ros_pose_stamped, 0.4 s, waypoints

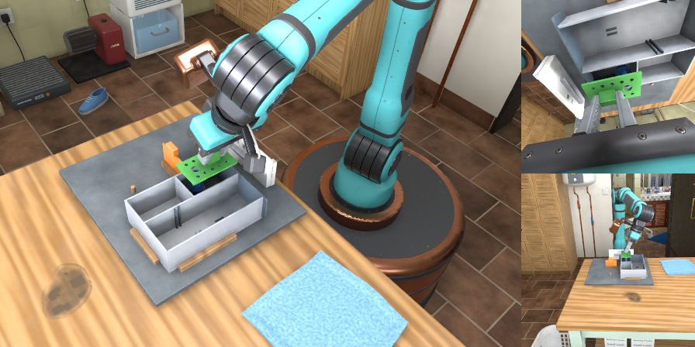R 643 128 115, 5 -42 -91, 99 12 -1, 25. Camera 920 652 659, -42 -58 -70, -84 53 6
pose: {position: {x: 0.6428, y: 0.1276, z: 0.1153}, orientation: {x: 0.646, y: 0.733, z: -0.144, w: 0.159}}
gripper: {position: 0.0248}

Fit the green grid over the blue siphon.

pose: {position: {x: 0.6429, y: 0.1266, z: 0.1002}, orientation: {x: 0.646, y: 0.733, z: -0.144, w: 0.159}}
gripper: {position: 0.0000}
